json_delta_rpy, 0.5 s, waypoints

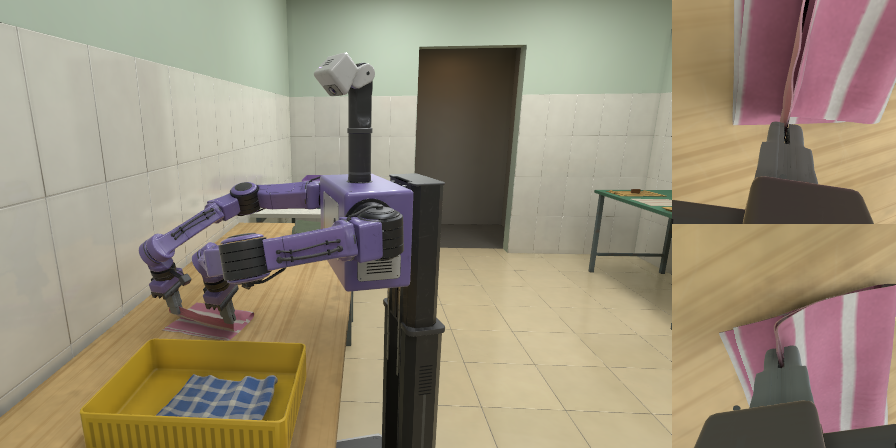R 574 -178 55, -14 -21 -97, -52 -82 25, 3. L 415 -77 55, -17 -27 -95, -51 -80 32, 2. Base. Camera 353 1107 616, -20 -95 -24, -98 21 -1

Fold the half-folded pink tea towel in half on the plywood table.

{"right": {"position": {"x": 5.6, "y": 9.1, "z": -18.7}, "rotation": {"roll": -2.9, "pitch": 1.6, "yaw": 0.0}, "grip": 0.01}, "left": {"position": {"x": 5.1, "y": 9.9, "z": -18.4}, "rotation": {"roll": -3.2, "pitch": 1.7, "yaw": 0.0}, "grip": 0.00}}
